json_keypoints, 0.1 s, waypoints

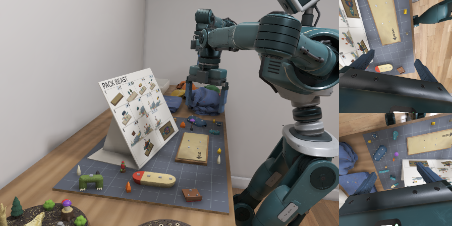R 388 -152 288, 0 0 -100, 0 100 0, 110. L 365 201 217, 0 0 -100, -88 48 0, 110. Base. Camera 401 1180 461, 7 -96 -28, -99 -9 7
{"right": {"points": [388.0, -152.4, 408.5, 387.9, -217.4, 288.5, 388.0, -87.4, 288.5]}, "left": {"points": [364.1, 201.1, 336.7, 307.5, 232.0, 216.4, 421.7, 169.9, 217.0]}, "base": [0.0, 0.0, 0.000]}

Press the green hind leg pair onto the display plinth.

{"right": {"points": [387.4, -152.8, 408.6, 387.4, -217.8, 288.6, 387.5, -87.8, 288.6]}, "left": {"points": [363.0, 200.8, 337.5, 306.5, 231.6, 217.1, 420.8, 169.6, 217.8]}, "base": [54.5, 22.4, -0.053]}
